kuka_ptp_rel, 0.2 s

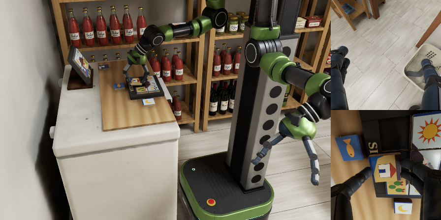R joints -14 -11 102 -21 -48 -155, 470 -164 916, 10 -7 -99, -99 6 -11, 49, tips 0 -33 145, 12 33 147, -12 33 147. L joints 90 -1 98 54 -102 25, 242 653 1012, 55 50 -67, 58 -81 -13, 126, tips 0 75 145, 12 -74 147, -12 -74 147. Torso joints 798. Base. Camera 684 1091 1536, -23 -81 -53, -96 28 -1

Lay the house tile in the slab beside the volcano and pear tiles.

R: PTP_REL {A1 -0.53, A2 0.19, A3 -1.34, A4 -1.52, A5 0.78, A6 1.04}
R: GRIP(33.6)
